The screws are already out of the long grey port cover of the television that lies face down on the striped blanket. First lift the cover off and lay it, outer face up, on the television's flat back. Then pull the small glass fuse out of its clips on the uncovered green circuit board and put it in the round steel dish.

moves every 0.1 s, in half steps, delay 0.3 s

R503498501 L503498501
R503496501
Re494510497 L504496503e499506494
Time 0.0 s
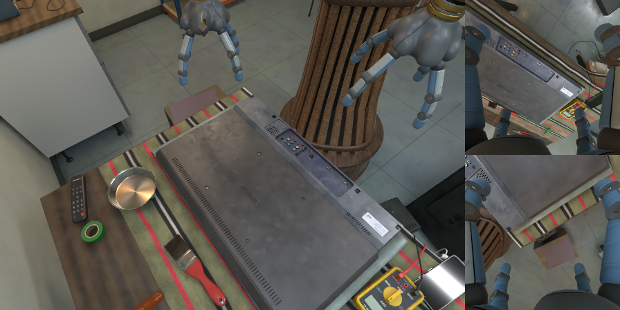C555 R477628419501599485426511567195t500390679i609500679m500609679r391500679e553589493 L583614370487599505590510542195t500610679i610500679m500390679r390500679e688560406

Re493520495 Le498514492
Re489528492 Le497520490
Re486530491 L501498502e496520488
Re486532491 Le497522486
Re486528491 Le498518488
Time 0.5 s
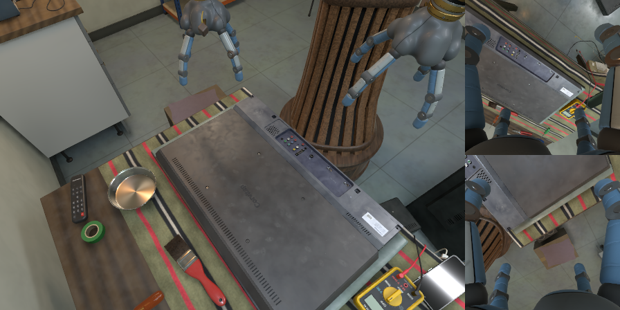C555 R477628418501599485426511567195t500390679i609500679m500609679r391500679e553591493 L583613370487599505590510542195t500610679i610500679m500390679r390500679e688562406

R501498502e489522492 L503498501e497514490
R502498504e491514496 L504500503e497508495
hold
hold
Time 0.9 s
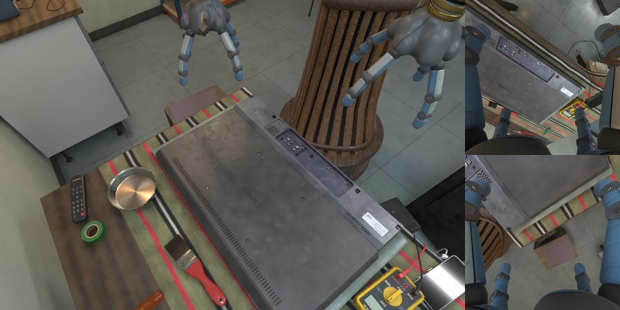C555 R477628418501599485426511566195t500390679i609500679m500609679r391500679e550598492 L583613370487599505590510542195t500610679i610500679m500390679r390500679e688566403

hold
Li503500499r497500499
Li514500494r486500494
Li519500491r481500491
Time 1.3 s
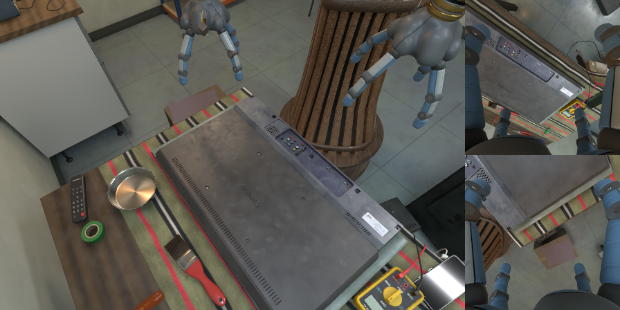C555 R477628419501599485426511566195t500390679i609500679m500609679r391500679e550599492 L583613370487599505590510542195t500610679i610500679m500390679r390500679e688568403

Li524500487r476500487
Li518500489r482500489
Li516500489r484500489
Li511500491r489500491
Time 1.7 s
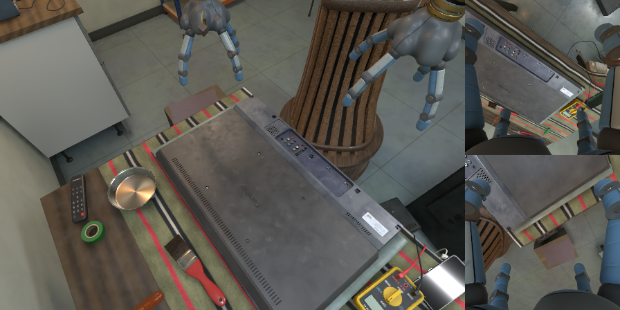C555 R477628419501599485426511566195t500390679i609500679m500609679r391500679e550599492 L583614370487599505590510542195t500610679i621500674m500390679r379500674e688568403

hold
hold
Ri504500499r496500499
Ri514500494r486500494
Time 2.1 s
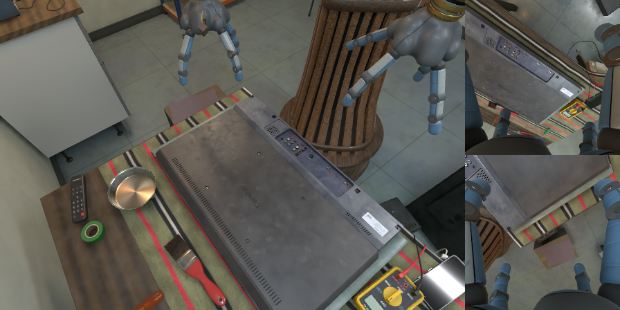C555 R477628419501599485426511566195t500390679i609500679m500609679r391500679e550599492 L583614370487599505590510542195t500610679i643500661m500390679r357500661e688568403

Ri521500489r479500489
Ri524500486r476500486
Ri520500488r480500488
Ri513500491r487500491
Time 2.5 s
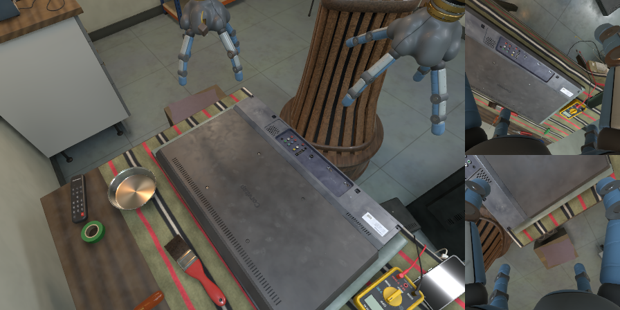C555 R477628419501599485426511566195t500390679i614500678m500609679r386500678e550599492 L583614370487599505590510542195t500610679i646500658m500390679r354500658e688568403

Ri510500492r490500492
hold
Rt500501500m500499500 Lt500499500m500501500
Rt500507500m500494500 L501500502t500493500m500507500
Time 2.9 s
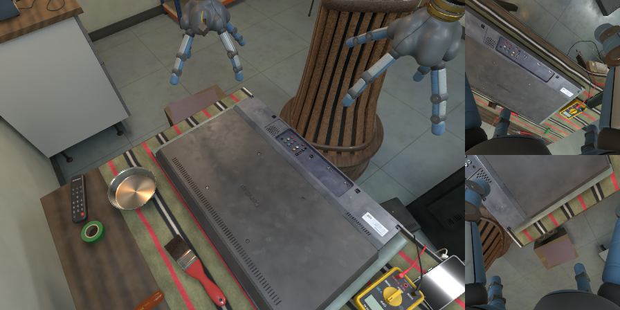C555 R477628419501599485426511566195t500390679i641500662m500609679r359500662e550599492 L583614370487599505590510542195t500610679i646500657m500390679r354500658e688568403

Rt500512500m500488500 L499502503499498503500t500488500m500512500
Rt500511500m500489500 L495506503497496504500t500489500m500512500
Rt500509500m500489500 L493510504496494505500t500491500m500511500
Rt500506500m500489500 L489514506494492506500t500494500m500511500
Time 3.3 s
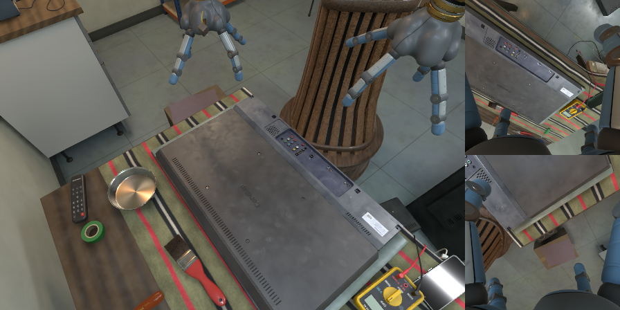C555 R477628419501599485426511566195t500393679i643500660m500607679r357500660e550599492 L583614370487599505590510542195t500607679i646500657m500393679r354500658e687568403

Rt500505500m500489500 L488516507494490506500t500495500m500511500
Rt500505500m500489500 L485520506495490507500t500495500m500511500
Rt500507500m500489500 L483524507493488508500t500493500m500511500
Rt500508500m500489500 L483526507491488509500t500492500m500511500
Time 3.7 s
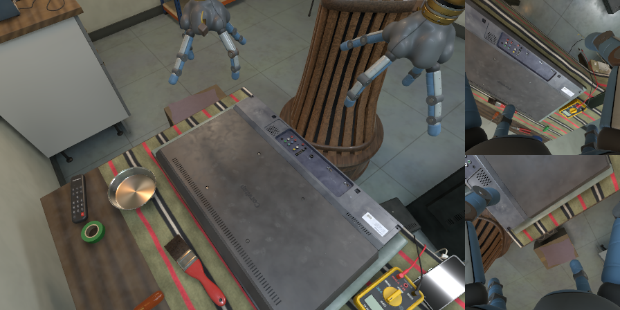C555 R477628419501599485426511566166t500406679i643500660m500592679r357500660e550599492 L581616371484599502588514546166t500594679i646500657m500408679r354500658e688570405

Rt500508500m500489500 L481526508492488511500t500492500m500511500
Rt500508500m500489500 L481526508492486511500t500492500m500512500
Rt500508500m500489500 L481526508491486509500t500492500m500512500
Rt500508500m500488500 L481526508491486509500t500492500m500512500
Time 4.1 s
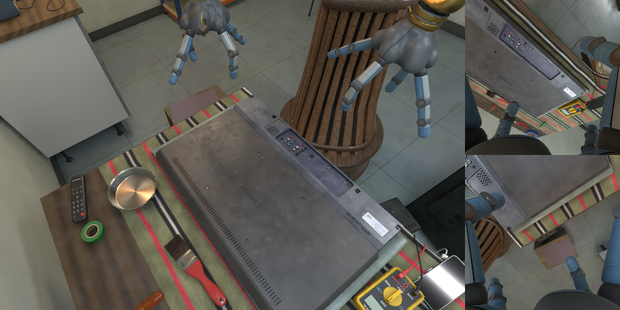C555 R477628419501599485426511566145t500414679i643500660m500579679r357500660e550599492 L576621372478597496583521552145t500586679i646500657m500421679r354500658e687575411

Rt500508500m500488500 L481526508492488511500t500492500m500512500
Rt500508500m500488500 L482528509492488511500t500492500m500512500e500520530
Rt500511500m500487500 L482528509491486509500t500489500m500512500
Rt500512499m500487499 L482528505492488506500t500488500m500513500
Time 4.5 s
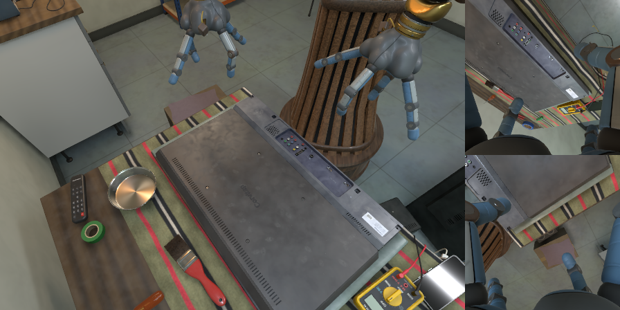C555 R477628419501599485426511566122t500424679i643500660m500566679r357500660e550599491 L571628372472595487575530559121t500576679i646500657m500435679r354500658e687580418

Rt500512499m500487494 L481532508496494505500t500488500m500513500
Rt500512500m500487490 L480534506497498504500t500487500m500513500
Rt500511500m500489488 L479534507t500487500m500513500
Rt500511499m500488489 L480534506t500487500m500513500
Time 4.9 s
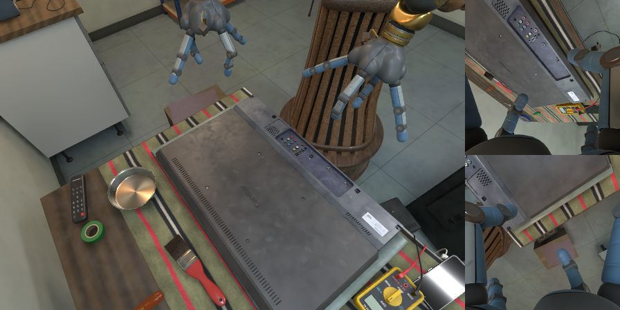C555 R477628419501599485426511566094t500437679i643500660m500551679r357500660e550599491 L567634374468592480567537564094t500563679i646500657m500450679r354500658e686585425

Rt500512493m500489493 L480534506t500487500m500513500
Rt500511490m500490497 L481530508t500487499m500513499
Rt500510488m500490499 L485528506t500487499m500507499
Rt500512490m500487499 L488524504t500487500m500505500e490496494
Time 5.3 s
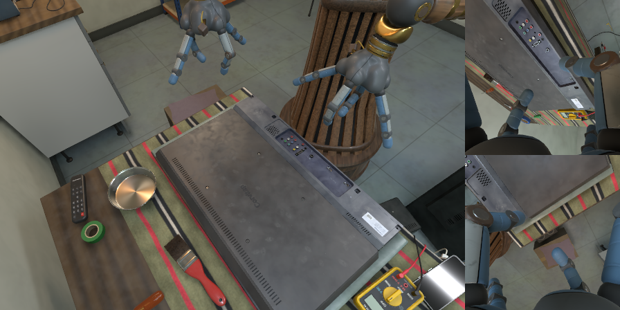C555 R477628419501599485426511566064t500451679i643500660m500535666r357500660e550599491 L562642374467592479566539565063t500547679i646500657m500465680r354500658e682586426

Rt500510494m500488499 L493518504t500489500m500502500e492496493
Rt500508498m500494500 L495514503t500496498i499500501m500510496r501500501e493498495
Rt500505500m500496500 L496510505t500500499i501500500m500501500r499500500
Rt500504500 L499504503t500498499i500500501m500503498
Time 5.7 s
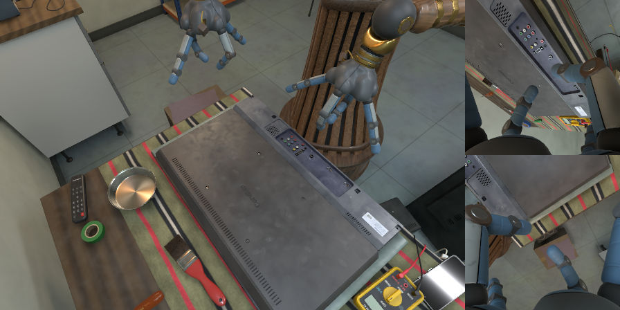C555 R477628419501599485426511566037t500466665i643500660m500522663r357500660e550599491 L558649375467592479566539564035t500531679i646500657m500476679r354500658e679586426

Rt500504500 Lt500484493i496500503m500519489r504500504
Rt500508500 Lt500471483i494500506m500537472r507500506
Rt500506500 Lt500470479i492500506m500540466r509500508
Rt500506500 Lt500511508i503500497m500481511r496500496
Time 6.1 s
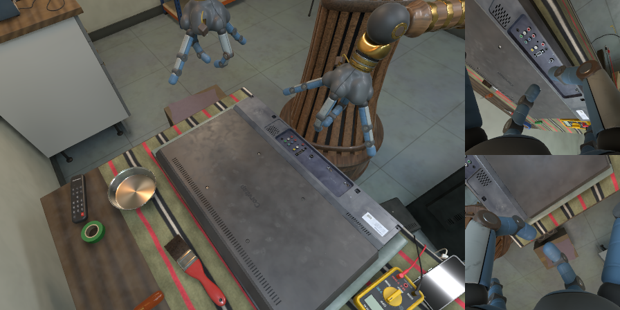C555 R477628419501599485426511566020t500475663i643500660m500515663r357500660e550600491 L556651376467592478566539564026t500526678i646500657m500480678r353500657e678586426

Rt500501499m500499499 Lt500513507i502500499m500483510r495500496
Rt500504496i501500499m500493495r499500499 Lt500512507i506500495m500479511r493500494
R504496503t500503500i503500497m500501500r497500497 L504496503i503500497r496500497
Rt500504498i501500499m500495497r499500499 Lt500501501m500494502
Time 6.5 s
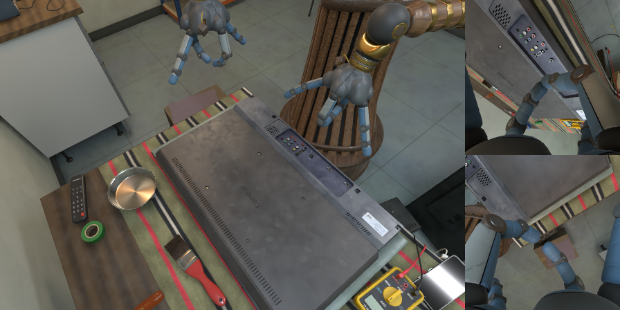C555 R477628419501599485426511566012t500482663i643500660m500514663r357500660e550600491 L556651376467592478566539564000t500511672i639500663m500497668r362500664e678586426

Rt500507496i499500501m500490493r501500501 Li503500497m500498501
Rt500500501i505500496m500503502r495500496 Li503500497
Ri505500496m500506504r495500496 Lt500499500i503500497m500501500r498500498
R504500503 L504500503m500501500
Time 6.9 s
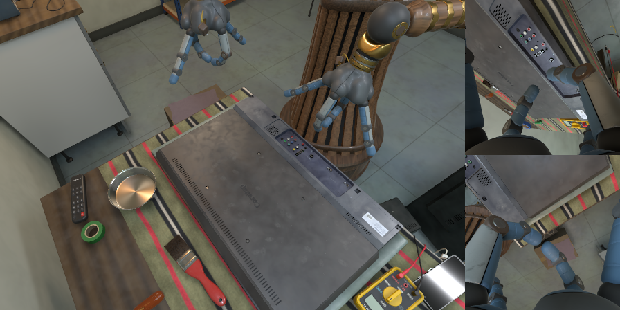C555 R477628419501599485426511566006t500486662i642500661m500512661r358500661e550600491 L556651376467592478566539564026t500523679i641500662m500477678r355500659e678586426

R504510503e499510498 L504510503i503500497e499510498
R503526501e498528496 L503526501i503500497r497500497e498526496
R501540502e499540498 L503542501i503500497e496538497
R501548502e500542500 L501550502e496542500
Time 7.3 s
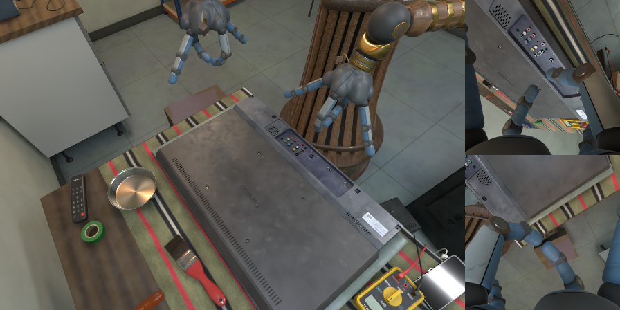C555 R477628419501599485426511566007t500486662i645500658m500513662r355500658e550600492 L556651376467592478566539564025t500522679i639500663m500477679r356500659e678586426

R501548502e501542502 L501548502i505500496e497542499
R503542501e499542498 L503542501i506500495e499540498
R504536503e497540499 L503536501e499540498
R504530503e496540497 L504530503i505500496e498538496
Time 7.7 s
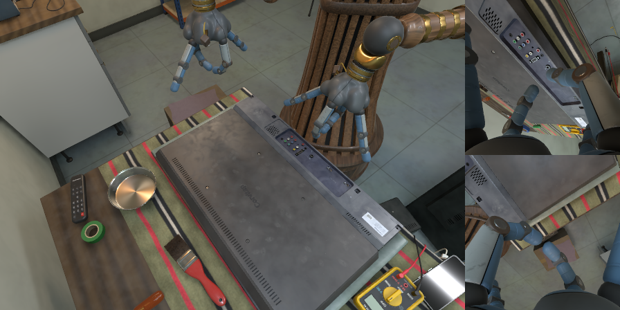C555 R477636419501599485426511566008t500486663i646500657m500514663r354500657e550607492 L556660376467592479566539564025t500522679i637500665m500477679r356500660e678593426

R501518502e493534495 L504518503i505500496e501530493
Li505500496
Li504500496
L501498502
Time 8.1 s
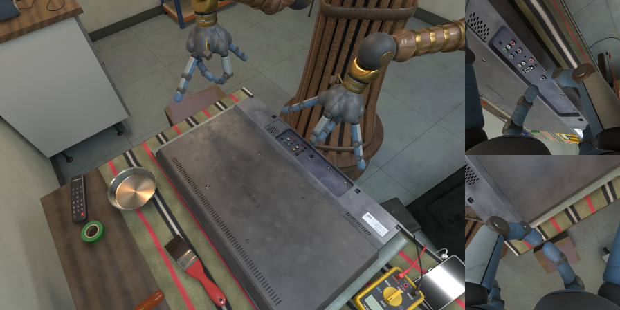C555 R477646419501599485426511567008t500486663i646500657m500514663r354500657e550616492 L556669376467592479566539564025t500522679i640500663m500478679r356500660e678603427

Li503500497
Li503500497
L501506502500498500500
L496516505
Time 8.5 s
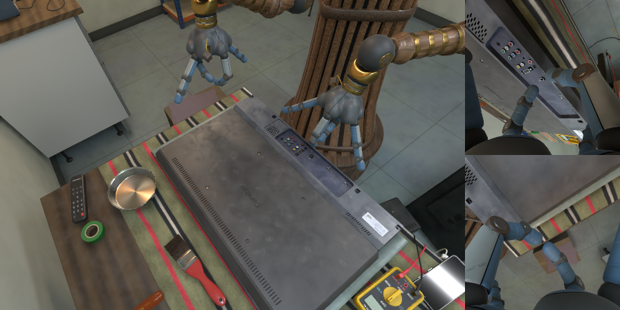C555 R477646419501599485426511566008t500486663i646500657m500514663r354500657e550618491 L556670376467592478566539564025t500522679i642500661m500478679r356500660e679604426

L492522506500498500500i503500497
L490524507498498501500
L493524508498498501500i503500497
L493520508500498500500i503500497
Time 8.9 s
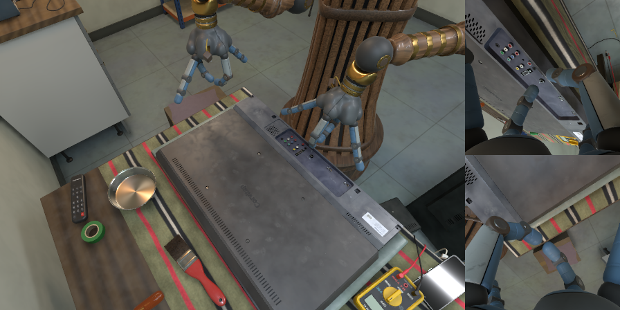C555 R477646419501599485426511566008t500486663i646500657m500514663r354500657e550618491 L556672376467592478565539565025t500522679i641500662m500478679r356500660e678604426

L496514505500498500500i503500497
L499506503i503500497
Li503500497
hold
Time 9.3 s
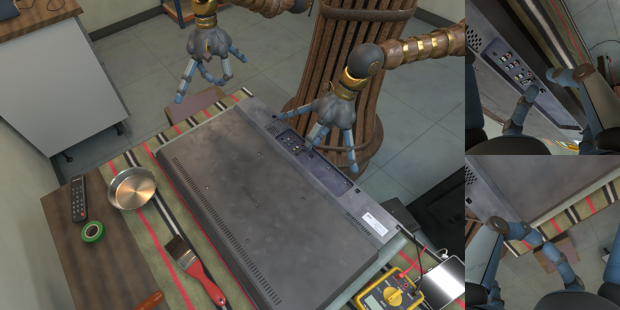C555 R477646419501599485426511566008t500486663i646500657m500514663r354500657e550618491 L554677377467592478564539566025t500522679i640500663m500478679r356500660e675605427

hold
Lt500495500i509500492m500505500r498500498
Li509500492
Lt500495500m500505500
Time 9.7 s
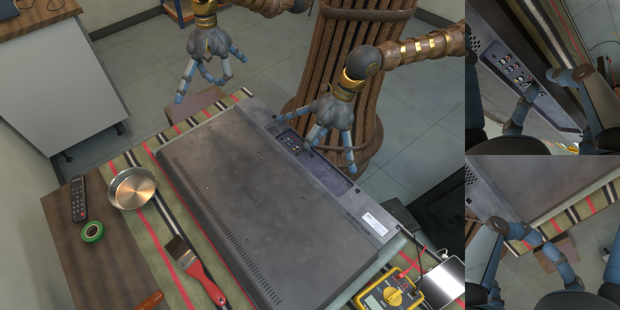C555 R477646419501599485426511566008t500486663i646500657m500514663r354500657e550618491 L553678377467592477564539566025t500522679i637500665m500478679r356500660e675605428

Lt500495500m500505500
Lt500495500m500506500
Lt500495500m500507499
Lt500495500m500508499
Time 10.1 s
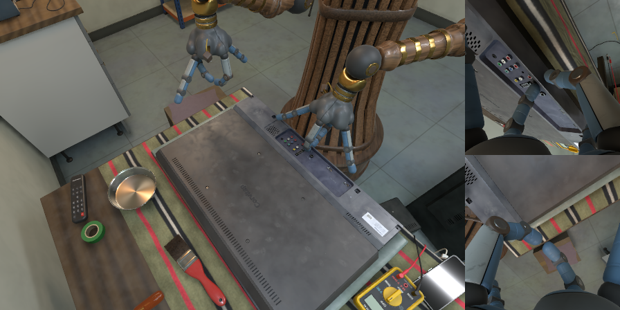C555 R477646419501599485426511566008t500486663i646500657m500514663r354500657e550618491 L553678377467592477564539566017t500517679i641500662m500481679r357500660e675605428

Lt500500499m500509498
Lt500500499m500510498
Lt500497499m500507497
Lt500492497i503500497m500513492r498500498
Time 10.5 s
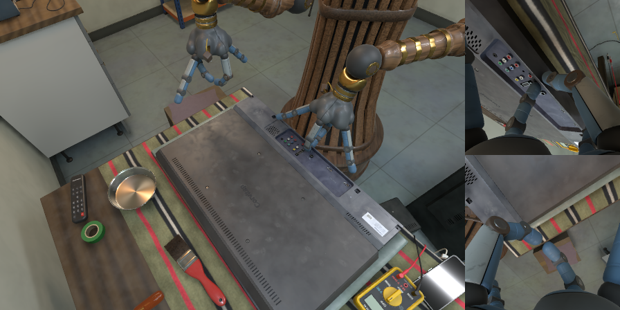C555 R477646419501599485426511566008t500486663i646500657m500514663r354500657e550618491 L553678377467592477564540566010t500512680i641500662m500483681r357500661e675605428

Li502500498m500513492r499500499
Lt500492496m500514492r500500499
Lt500492496i502500498m500516492r499500499
Lt500491496i502500498m500517491r499500499
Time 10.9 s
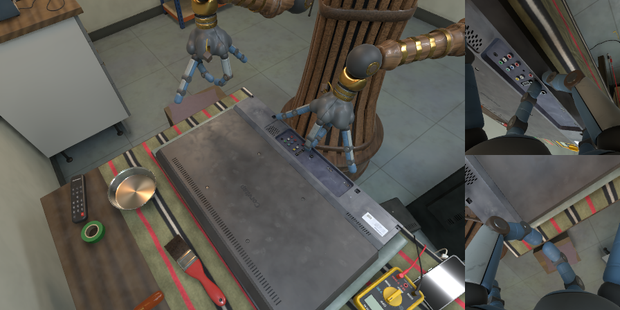C555 R477646419501599485426511566008t500486663i646500657m500514663r354500657e550618491 L553677377467591477564540566008t500512680i641500662m500485682r358500661e675605428

Lt500491495m500518490r498500498
Lt500490495i503500498m500520489r498500498
Lt500490494m500521488r498500498
Lt500489494m500522487
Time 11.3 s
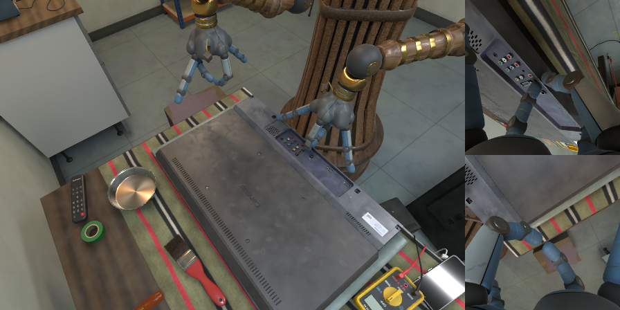C555 R477646419501599485426511566008t500486663i646500657m500514663r354500657e550618491 L553677377467591477564540566007t500511679i638500664m500484682r361500664e675605428

R504496503500498500500 Lt500488493i501500499m500524486
R505496504501492502500
R506494506500484504500 Lt500487492i499500501m500526484r496500497
R508492507501478506500 Lt500486491i497500502m500527483
